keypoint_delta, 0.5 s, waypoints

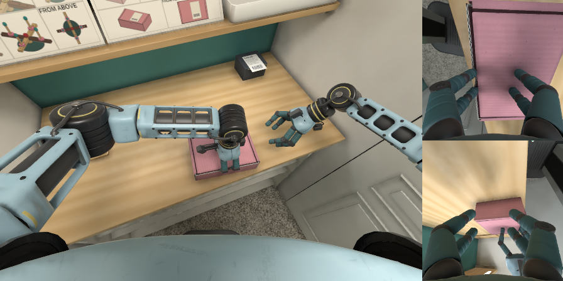R 219 542 344, -61 79 -1, 1 0 -100, 54, tips 19 -35 131, 19 35 131, -19 35 132, -19 -36 131. L 48 571 262, 0 100 5, -22 -5 98, 61, tips 19 43 131, 19 -34 130, -19 -34 131, -19 38 131. Base. Head 0 60. Camera 648, 0 86 50, 100 0 0

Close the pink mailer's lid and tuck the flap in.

R501500501499500503499500494t500499500i500501500m500501500r500500500 L501506499493499526504502477t500505500i500482501m500483501r500513500
